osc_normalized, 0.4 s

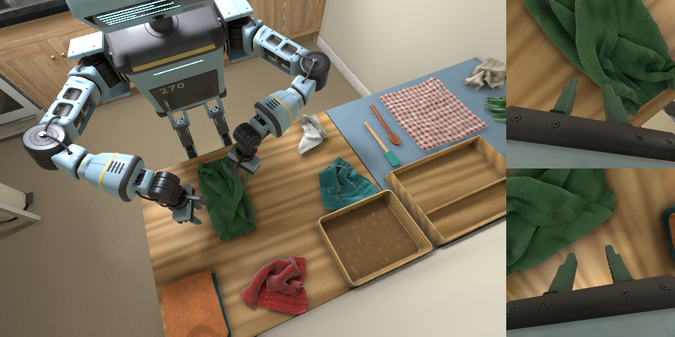R 573 -117 912, 14 16 -98, 95 -29 9, 44. L 480 78 891, 7 -22 -97, -83 -56 6, 38. Base. Camera 888 6 1704, -45 13 -88, 37 93 -5

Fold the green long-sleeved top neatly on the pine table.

[0.101, 0.020, -0.049, -0.008, -0.012, 0.091, 0.19, 0.392, -0.010, -0.042, 0.064, -0.095, -0.346, 0.30, 0.000, 0.000, 0.000]
